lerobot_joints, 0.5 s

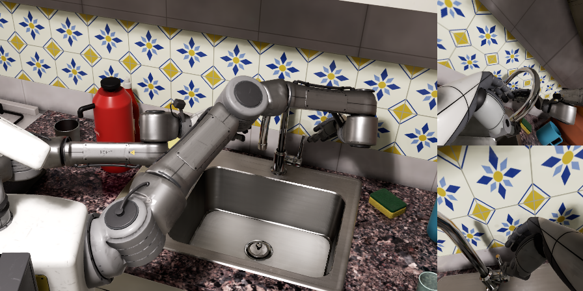R joints 101 53 129 55 -65 -79 -37, 631 -705 325, 45 58 -68, 79 -61 0, 32, tips 15 27 134, 25 74 135, 6 75 135, -11 75 131. L joints 86 -4 -71 73 19 -24 144, 529 -484 406, -32 -92 -23, -95 33 0, 52, tips 13 -16 134, 25 -85 135, 6 -85 135, -11 -86 131. Torso joints 638. Camera -651 -340 1143, 83 -6 -55, -5 -100 3
{"right_j1.pos": 101.3, "right_j2.pos": 52.8, "right_j3.pos": 128.6, "right_j4.pos": 54.8, "right_j5.pos": -64.9, "right_j6.pos": -79.4, "right_j7.pos": -36.7, "right_grip.pos": 31, "right_thumb_x.pos": 14.6, "right_thumb_y.pos": 26.6, "right_thumb_z.pos": 134.0, "right_index_x.pos": 25.0, "right_index_y.pos": 74.5, "right_index_z.pos": 135.2, "right_middle_x.pos": 6.1, "right_middle_y.pos": 74.9, "right_middle_z.pos": 135.2, "right_ring_x.pos": -11.2, "right_ring_y.pos": 75.0, "right_ring_z.pos": 131.4, "left_j1.pos": 86.0, "left_j2.pos": -4.2, "left_j3.pos": -71.0, "left_j4.pos": 73.2, "left_j5.pos": 19.2, "left_j6.pos": -23.9, "left_j7.pos": 143.5, "left_grip.pos": 50, "left_thumb_x.pos": 13.0, "left_thumb_y.pos": -16.5, "left_thumb_z.pos": 134.1, "left_index_x.pos": 24.7, "left_index_y.pos": -84.9, "left_index_z.pos": 135.4, "left_middle_x.pos": 6.4, "left_middle_y.pos": -84.7, "left_middle_z.pos": 135.4, "left_ring_x.pos": -11.2, "left_ring_y.pos": -85.8, "left_ring_z.pos": 131.3, "t1.pos": 638.0}

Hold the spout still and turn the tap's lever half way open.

{"right_j1.pos": 93.6, "right_j2.pos": 52.0, "right_j3.pos": 125.9, "right_j4.pos": 47.5, "right_j5.pos": -56.8, "right_j6.pos": -86.7, "right_j7.pos": -35.3, "right_grip.pos": 22, "right_thumb_x.pos": 14.1, "right_thumb_y.pos": 29.2, "right_thumb_z.pos": 133.8, "right_index_x.pos": 24.9, "right_index_y.pos": 71.8, "right_index_z.pos": 135.2, "right_middle_x.pos": 7.1, "right_middle_y.pos": 74.1, "right_middle_z.pos": 135.2, "right_ring_x.pos": -11.2, "right_ring_y.pos": 73.3, "right_ring_z.pos": 131.4, "left_j1.pos": 90.5, "left_j2.pos": -8.6, "left_j3.pos": -75.8, "left_j4.pos": 64.0, "left_j5.pos": 14.4, "left_j6.pos": -18.7, "left_j7.pos": 153.9, "left_grip.pos": 33, "left_thumb_x.pos": 14.7, "left_thumb_y.pos": -29.9, "left_thumb_z.pos": 132.0, "left_index_x.pos": 24.7, "left_index_y.pos": -75.0, "left_index_z.pos": 134.4, "left_middle_x.pos": 6.4, "left_middle_y.pos": -76.8, "left_middle_z.pos": 134.3, "left_ring_x.pos": -11.2, "left_ring_y.pos": -78.9, "left_ring_z.pos": 131.3, "t1.pos": 636.0}
